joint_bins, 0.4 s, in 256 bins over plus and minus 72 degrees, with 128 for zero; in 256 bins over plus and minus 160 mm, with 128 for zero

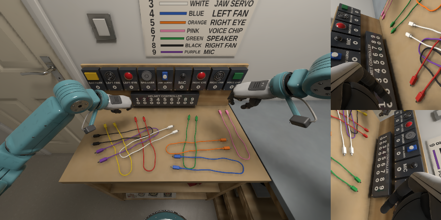R joints 70 70 -44 129 71 -71 -8, 492 -271 199, 35 -24 -91, 57 82 0, 11, tips 15 28 125, 15 65 125, 6 44 74. L joints 51 43 -36 123 46 -78 -20, 536 186 123, 45 24 -86, -45 89 1, 11, tips 15 -28 125, 15 -65 126, 6 -44 74. Torso joints 238. Base. Head 0 46. Camera 178 0 493, 70 0 -72, 0 -100 0

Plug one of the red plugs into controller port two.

128 128 128 128 128 128 128 30 128 128 128 128 128 128 128 128 128 126 112 114 110 111 144 117 29 128 128 128 128 128 128 128 128 128 128 128 128 128 128 128
